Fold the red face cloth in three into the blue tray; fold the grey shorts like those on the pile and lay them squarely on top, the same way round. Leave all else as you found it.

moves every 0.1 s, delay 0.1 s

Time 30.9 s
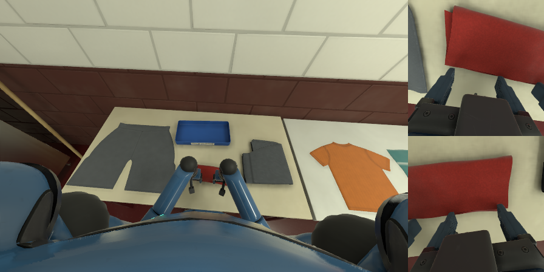C557 R524701301500600500600500492079e556657229 L481701304500600500600500493081e440656237

R501484506500500500490 L500485507500500500490
R506489513 L496490514
R510497517499500500480 L493497518499500500480
R511500519 L491500520
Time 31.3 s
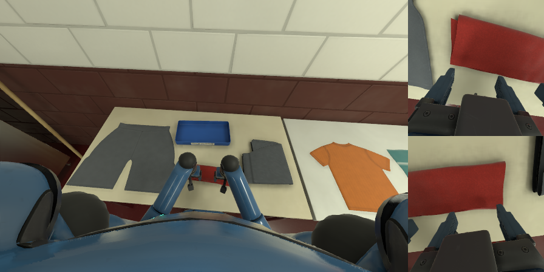C557 R526697305500600500600500492070e555657232 L480697308500600500600500493080e441657240

R511500518500500499487 L491500520500500500476
R512500518 L491500519
R511499517 L492499518
R507499510 L495499511
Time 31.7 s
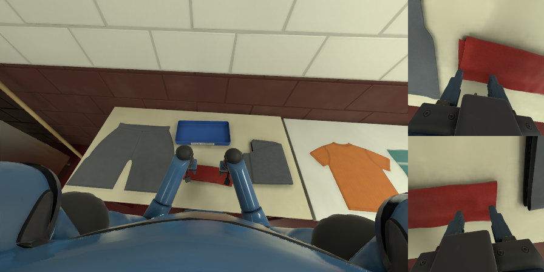C557 R531697313500600500600500492050e553657238 L476697317501600499600499493050e445657245

R502500503
R500500500 L500500500
hold
hold
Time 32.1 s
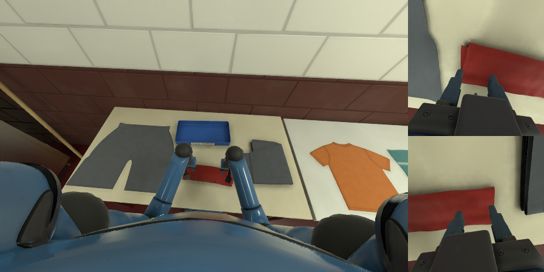C557 R532697314500600500600500492050e552657240 L476697319500600499600499493050e446657247

hold
R499505499500501500500 L500505500500501500500
R498511497500502500500 L500511501500502500500
R498515496500503500500 L501515501500503500500
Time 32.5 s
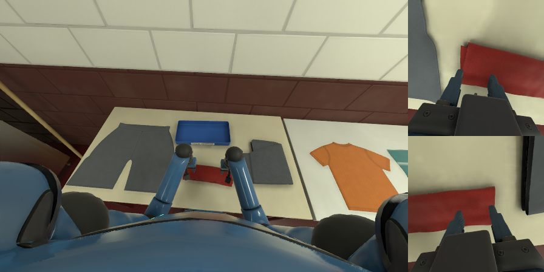C557 R531699314500600500600500491050e552657239 L476699319500600500600500492050e446657247

R498516495500503500500 L501516500500503500500
R498515495500502500500 L500515500500503500500
R498512497501502500500 L500512501
R499509498 L500509501501501500500
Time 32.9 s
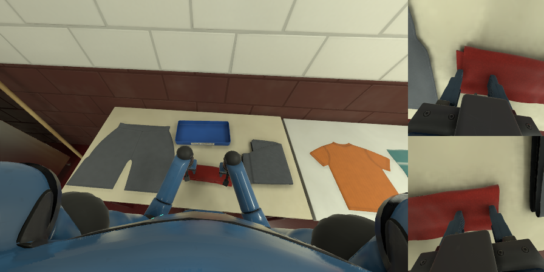C557 R530705312501600500599499488050e553657237 L476705319500600499599500487050e445657246

R500506499 L500506500
R500505500 L500505500
R500505500 L500505500
L500504500
